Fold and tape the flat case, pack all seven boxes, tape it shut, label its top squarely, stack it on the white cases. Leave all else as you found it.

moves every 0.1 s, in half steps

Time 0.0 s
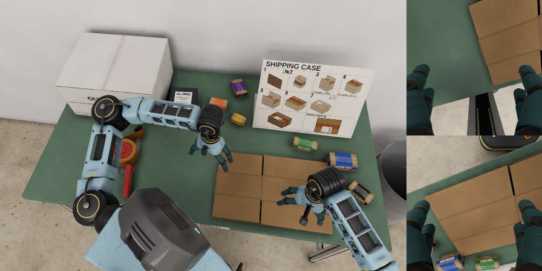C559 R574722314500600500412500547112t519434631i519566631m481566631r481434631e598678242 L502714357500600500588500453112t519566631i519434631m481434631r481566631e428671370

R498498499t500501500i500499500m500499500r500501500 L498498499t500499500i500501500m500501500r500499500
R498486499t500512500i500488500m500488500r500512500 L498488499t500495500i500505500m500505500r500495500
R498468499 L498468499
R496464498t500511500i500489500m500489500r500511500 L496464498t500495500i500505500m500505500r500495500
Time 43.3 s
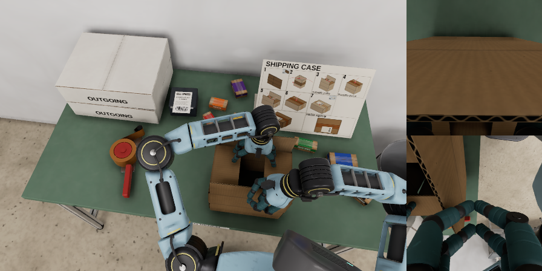C559 R534694313453588504487497401000t519494630i519507631m481509631r481495630e629678305 L539713355500600500599500487112t519566631i519434631m481434630r481566631e466663333

R509508559490500502500t500501499
R508514558492500503500 Lt499501500
R508520554494502506500
R509528548497502510500
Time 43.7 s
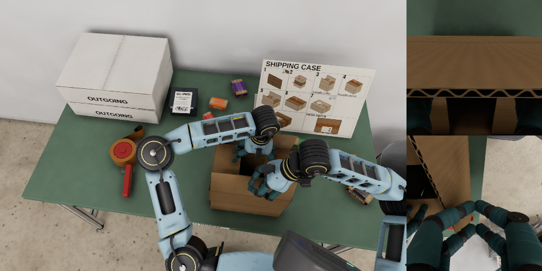C559 R536695323452588499487492401000t518495630i519507631m481509631r481495630e628681306 L539713355500600500599500487112t518567631i519434631m481434630r481566631e466663333

R509534543503502515500 Lr500499499
R508538536509502518500 Lm500499501
R508542527517502518500 Lt500499501r500499500
R508546520525500518500
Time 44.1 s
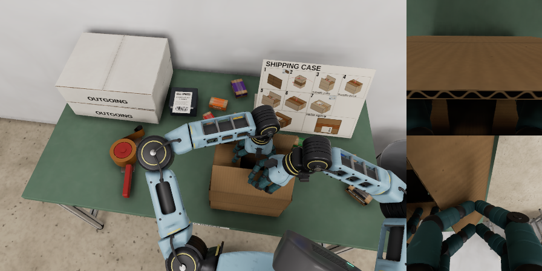C559 R537700329445583503486495401000t518494630i519507630m481509631r481495630e632687305 L539713355500600500599500487112t518567631i519434631m481434631r481566630e466663333

R508548511530500516500 Lt501499500
R505550503534500513500t500503499i500490495m500491496r500509496 L499492497t501499500
R502546496529500509500t501512492i500476484m500476486r500523486 L498448499
R499540493523498503500t501520485i500465471m500465474r500534473 L500398500
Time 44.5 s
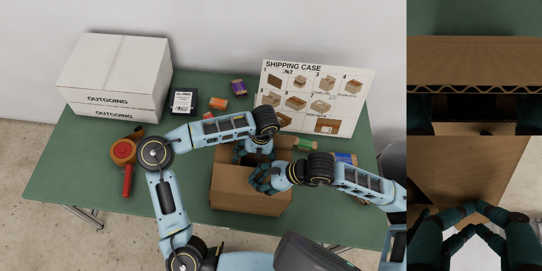C559 R538707331439577517486511402000t518496629i519507630m481507630r481496630e639693301 L539711355500600500599500487112t519566631i519434631m481433631r481566631e466663332

R497530492515498501500i500466471m500466473r500533472 L502358501
R499522493t500521486i500467473r500532473 L503346511
Rt500494503i500506503m500498501r500498502 L506372548
Rt500495504i500505504 L511414591e576472502
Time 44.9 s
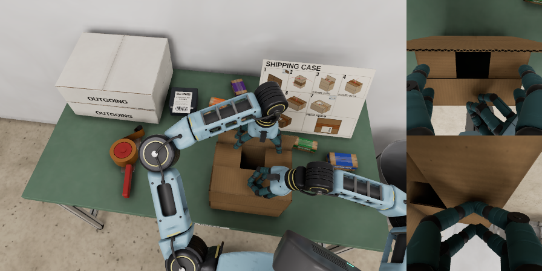C559 R537710330438575522487517402000t518494628i519504628m481507630r481497629e640695300 L539689358500600500599500487112t519566631i519434631m481433631r481566631e471655330

R501508498t500496503 L513472620
Rt500501501i500504503m500496500r500501500 L513522625
Rt500504500i500503504 L509566586
Ri500503503 L504586540
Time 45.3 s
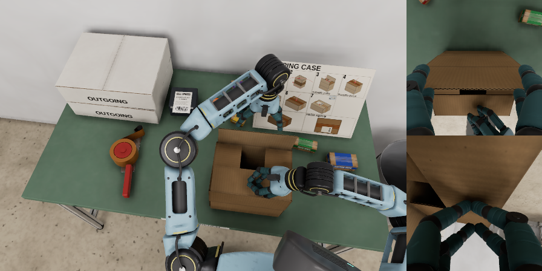C559 R537710330438575522487517402000t518490632i519503628m481507632r481494632e640695300 L542688376500600498599500487112t519566631i519434631m481433631r481566631e483657333

Rt500505500i500502503 L497568494
Rt500510495i500494497m500484492r500515493 L493536462
Rt500520489i500479487m500470481r500529482 L493512449
Rt501529480i500468474m500460467r500539468 L493504444
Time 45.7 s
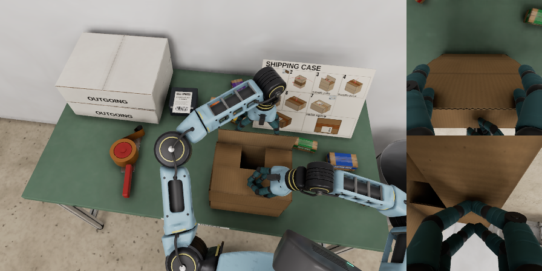C559 R537710330438576522487517402000t518492631i519502628m481506632r481495631e641695299 L541697373500600500599500487112t519566631i519434631m481433631r481566631e478659334

Rt501527482m500461468 L493508444m500501500
L493514444r500501500
L493522444
L494528447m500501500
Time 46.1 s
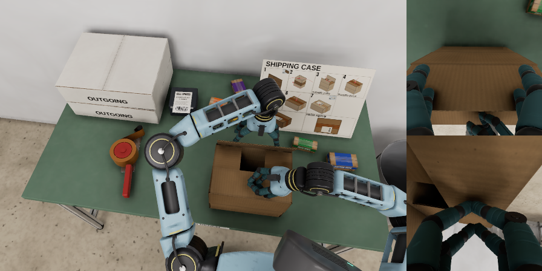C559 R538710330438576522487517402000t518493630i519502628m481505631r481496631e641695299 L540698364500600501599500487112t519566631i519434631m481433631r481566631e472659333

L494534452m500501500e476504494
L496538457
L496542464
L495546470
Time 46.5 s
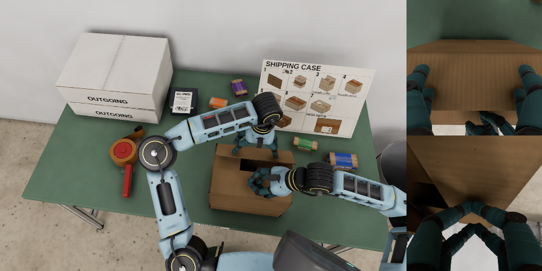C559 R538710330438576522487517402000t518493630i519502628m481505631r481496631e641695300 L539704358500600501599500487112t519566631i519434631m481433631r481566631e468660332

L497550476m500502500
L498550483m500502501
L499538488
Lr500499501
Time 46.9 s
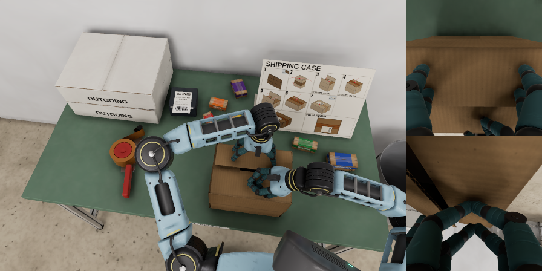C559 R538710330438576522487517402000t518493630i519502628m481505631r481496631e641695300 L538711355500600500599500487112t519566631i519434631m481433631r481567631e466663332

hold
hold
hold
R500504500i500469476m500462469r500537470 L500502500m500502501
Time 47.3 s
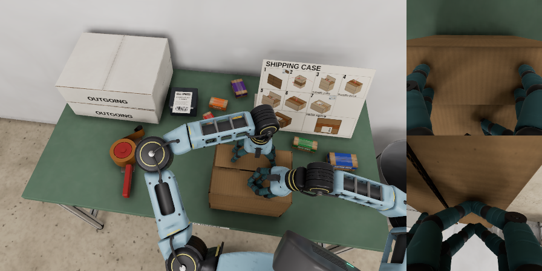C559 R538710330438576522487517402000t518493630i519502628m481505631r481496631e641695300 L538712354500600500599500487112t519566631i519434631m481433631r481567631e466663332

R498498499t500519489i500477485m500470479r500529480 L501498503r500498500
R497478492t500499498i500501499m500496495r500503495 L503480508m500503501
R496456482t500486501i500518503m500515500r500484500 L502460517
R492442464500500500500t501485501i500520503m500517500r500482500 L504444531
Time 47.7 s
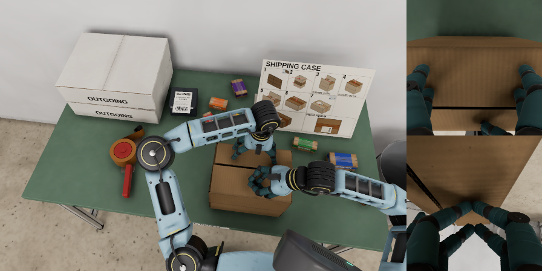C559 R537706329438576522487517402006t518487630i519509629m481510630r481490630e640693300 L539708356500600500599500487112t519566631i519434631m481434631r481567631e466662332

R490434450t501486501 L507434542r500498501
R490422450t501490500 L506422540
R494406460t500495500 L504414531
R495392475t499500500 L502408517m500499500r500501500
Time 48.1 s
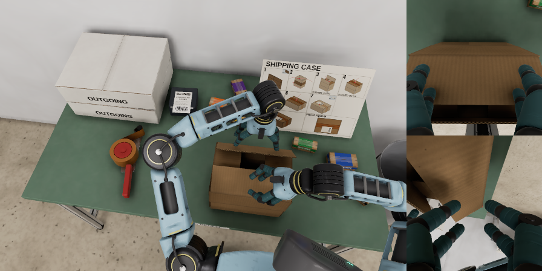C559 R536693322439576522486517402031t519475631i519522631m481522631r481478631e638686301 L540696363500600499599500487112t519566631i519434631m481436632r481565632e471659332

R497390485t500502500 L502414505
R497418492 L500440500e521472491
R498454495
Rt500501500 L501488498
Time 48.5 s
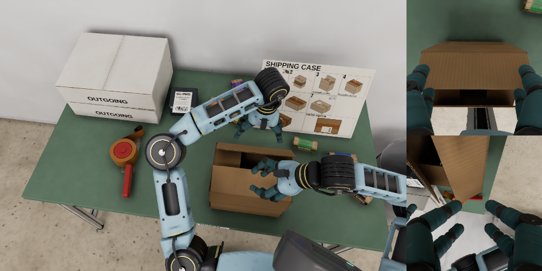C559 R536681321439576522487517402029t519477631i519522631m481522631r481477631e635678302 L540686363500600500599500487112t519566631i519434631m481434631r481566631e474655330

R501494498
L501498498
hold
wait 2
B499504499
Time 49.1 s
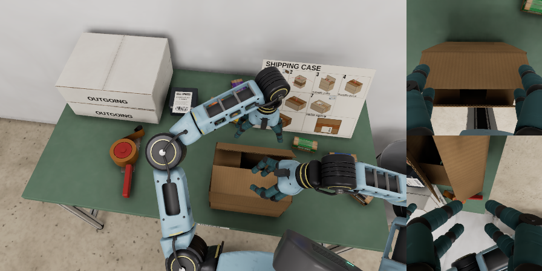C559 R536680321438576522487517402028t519477631i519522631m481522631r481477631e634678302 L540686363500600500599500487112t519566631i519434631m481434631r481566631e475654330

B496510497
B493517495
B490524494
B488531492
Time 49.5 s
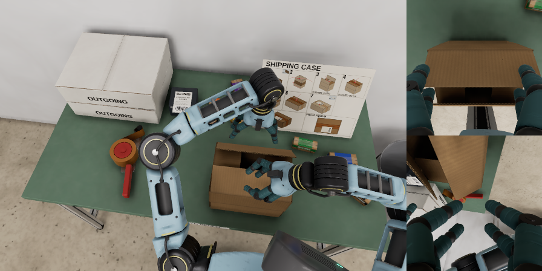C559 R530680320439576523485517403028t519477631i519522631m481522631r481477631e628678300 L534686362500600500599500485112t519566631i519434631m481434631r481566631e468654330

B486537490
B484543488
B482548487
B480553486
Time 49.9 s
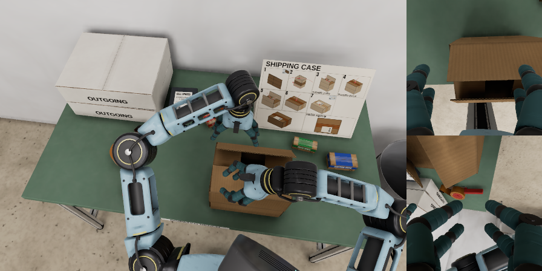C559 R513680318439576525482517403028t519477631i519522631m481522631r481477631e610678295 L519686360500600500598500482112t519566631i519434631m481434631r481566631e452654330

B478557484
B477560483
B477563483
B476565483
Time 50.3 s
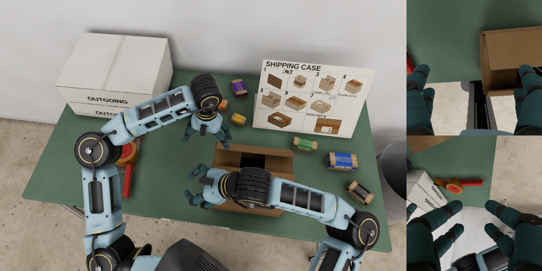C559 R489680317441576528477517404028t519477631i519522631m481522631r481477631e585678289 L497686358500600500597500477112t519566631i519434631m481434631r481566631e428654332

B475565482
B475565482
B476565483
B476564483
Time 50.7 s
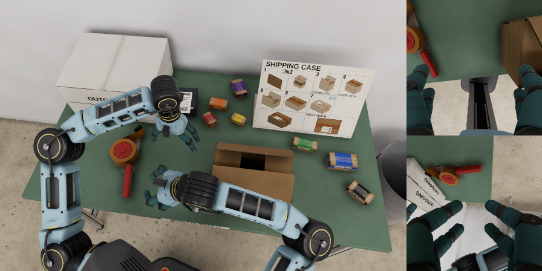C559 R462680316442576531472517406028t519477631i519522631m481522631r481477631e556678283 L472686357500600500596500472112t519566631i519434631m481434631r481566631e403654335

B477562483
B478559484
B479555485
B481551486
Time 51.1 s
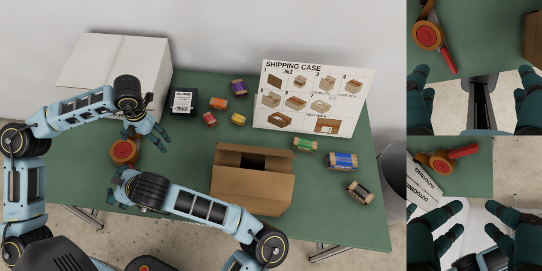C559 R437680318444576534467517407028t519477631i519522631m481522631r481477631e531678279 L450686358500600500594500467112t519566631i519434631m481434631r481566631e380654339

B483546487
B484540489
B487534491
B489528492
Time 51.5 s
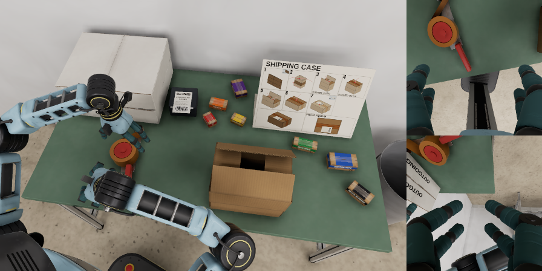C559 R421680319445576536464517408028t519477631i519522631m481522631r481477631e513678278 L434686359500600500593500464112t519566631i519434631m481434631r481566631e364654342

B492522494
B495515496
B497507498
hold
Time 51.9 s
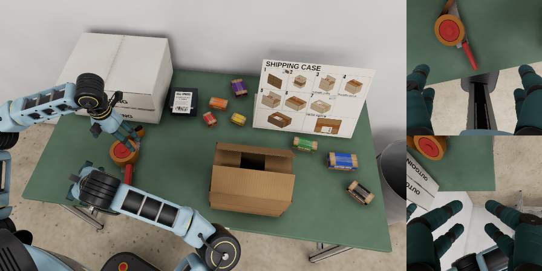C559 R414680320446576536463517409028t519477631i519522631m481522631r481477631e506678277 L429686360500600500593500462112t519566631i519434631m481434631r481566631e358654344

hold
hold
hold
R496490498500502500500t500499500i500502500m500501500r500499500 L496490498501496498500
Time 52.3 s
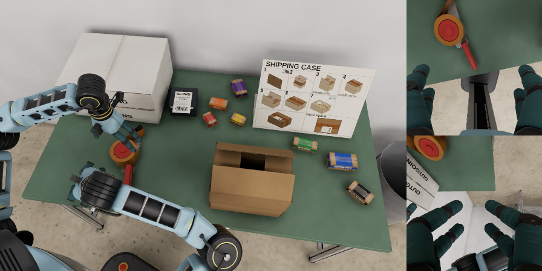C559 R415680320446576536463517409028t519477631i519522631m481522631r481477631e506678277 L429686360500600500593500462112t519566631i519434631m481434631r481566631e358654344

R499446497494510499500t500490500i500510500m500510500r500490500 L497446496506480494500
R501396498489520499500i500510500 L500396496509460487500
R499358502486528497500 L498358495512446481500e505434453
R498348512486532497500 L491344495512438477500e503428443
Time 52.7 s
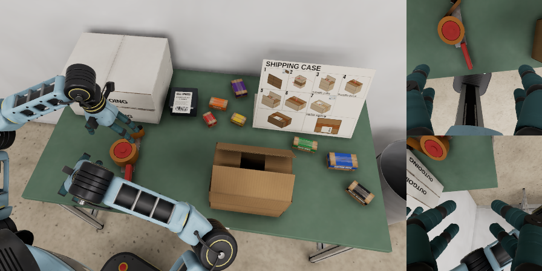C559 R415667320450578537455513412046t519468631i519531631m481531631r481469631e501668278 L429673360505600504598496479112t519566631i519434631m481434631r481566631e358649340

R504362548486534497500 L469346495511436474500e487434443
R512390585486536497500 L440360498510436473500
R520432621488536498500 L402396502508436472500
R524472644488536498500 L368436505505436469500
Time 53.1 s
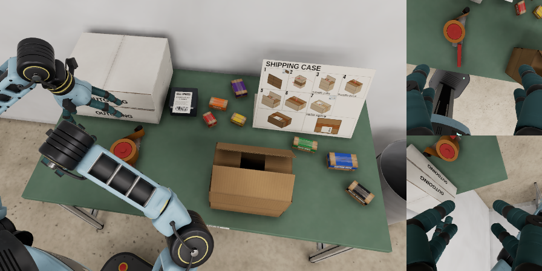C559 R417648331458582538440506420048t519468631i519532631m481532631r481468631e488653279 L422650360517598514597481514112t519566631i519434631m481434631r481566631e353640332

R524520644490538497500 L346472505503438468500
R522562629492538498500 L338500503502438467500
R518606591493540496500 L355542500499440468500
R514636555493540496500 L380582500497440467500
